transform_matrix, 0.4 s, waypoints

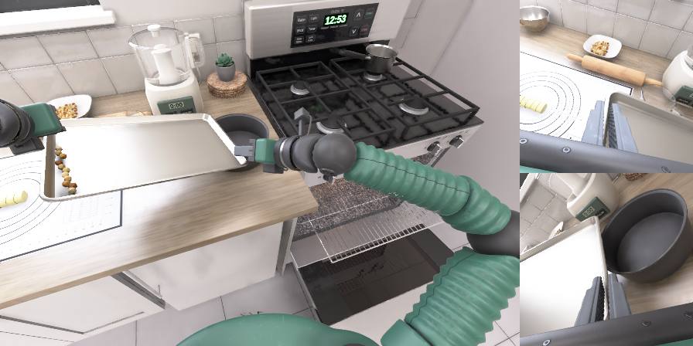R 536 -9 1037, 62 60 -51, 33 -78 -52, 9. L 540 397 1141, 71 36 -61, 41 -91 -6, 9. Base. Camera 110 -7 1453, 64 -7 -76, -11 -99 0
right matrix: 0.714 0.332 0.616 0.536 -0.154 -0.784 0.601 -0.009 0.683 -0.525 -0.509 1.037; gripper: 0.009
left matrix: 0.578 0.409 0.706 0.540 0.205 -0.910 0.360 0.397 0.790 -0.063 -0.610 1.141; gripper: 0.009
base: 0.000 0.000 0.000

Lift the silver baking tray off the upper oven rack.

right matrix: 0.791 0.255 0.556 0.539 -0.263 -0.679 0.685 -0.014 0.552 -0.688 -0.470 1.019; gripper: 0.000
left matrix: 0.659 0.392 0.642 0.561 0.056 -0.877 0.477 0.363 0.750 -0.279 -0.600 1.197; gripper: 0.000
base: 0.001 0.000 0.000
